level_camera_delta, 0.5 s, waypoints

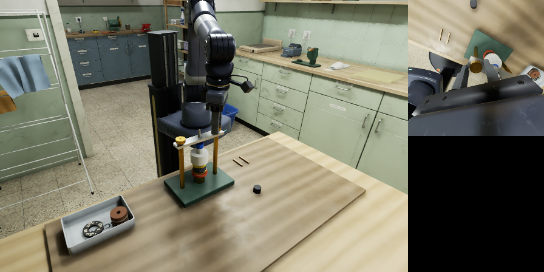R 41 333 665, 0 100 0, -21 0 -98, 38. Base. Camera 1360, 0 48 88, 100 -1 0

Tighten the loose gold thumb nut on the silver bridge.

R500500500501374499500 B500500500
